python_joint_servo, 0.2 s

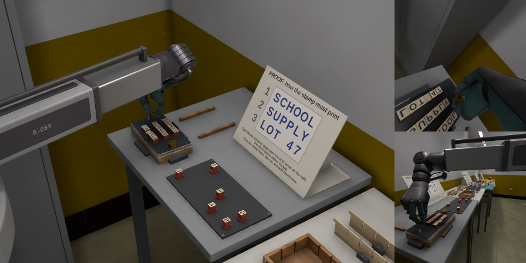R joints -21 87 183 37 -91 -98, 603 330 78, 1 0 -100, -47 88 -1, 17, tips 15 31 122, 24 61 122, 6 65 123, -8 29 64, -17 31 56. Torso joints 693. Base. Camera 175 -1033 963, 32 76 -56, 91 -41 -4
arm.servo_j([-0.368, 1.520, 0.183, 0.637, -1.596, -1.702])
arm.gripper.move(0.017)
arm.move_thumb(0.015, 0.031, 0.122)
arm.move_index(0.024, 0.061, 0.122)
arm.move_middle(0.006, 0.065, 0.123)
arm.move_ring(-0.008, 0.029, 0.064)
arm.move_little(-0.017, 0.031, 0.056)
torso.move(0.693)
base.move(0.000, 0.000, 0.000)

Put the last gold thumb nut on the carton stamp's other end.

arm.servo_j([-0.411, 1.520, 0.208, 0.616, -1.727, -1.873])
arm.gripper.move(0.002)
arm.move_thumb(0.015, 0.043, 0.118)
arm.move_index(0.023, 0.057, 0.121)
arm.move_middle(0.006, 0.056, 0.120)
arm.move_ring(-0.008, 0.029, 0.063)
arm.move_little(-0.016, 0.032, 0.057)
